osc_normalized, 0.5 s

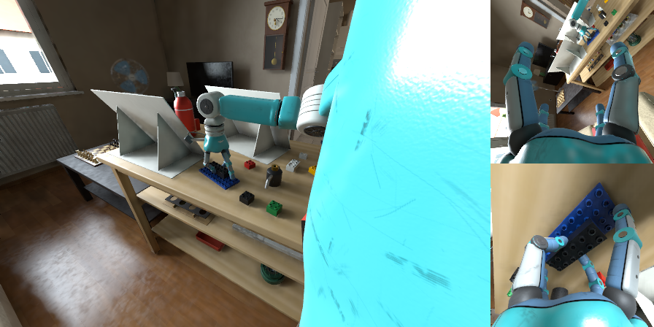R 451 -453 34, -1 2 -100, -25 -97 -1, 25, tips 0 -18 122, 75 0 122, 0 21 122, -75 0 122. L 421 310 407, 13 -96 -26, -96 -7 -26, 126, tips 0 73 123, 73 0 123, 0 -73 123, -73 0 123. Base. Head -60 30. Camera 122 -78 339, 44 -75 -50, -86 -51 0

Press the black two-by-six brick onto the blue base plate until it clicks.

[0.001, 0.020, -0.019, 0.059, 0.017, 0.009, 0.83, 0.000, 0.000, 0.000, 0.000, 0.000, 0.000, 0.000, 0.000, 0.000, 0.000, 0.000, 0.000, 0.000, 0.000, 0.000, 0.000, 0.000, 0.000, -1.00, 0.000, 0.000, 0.000, 0.000, 0.000, 0.000, 0.000, 0.000, 0.000, 0.000, 0.000, 0.000, 0.000, 0.000, 0.000, 0.000, 0.000]
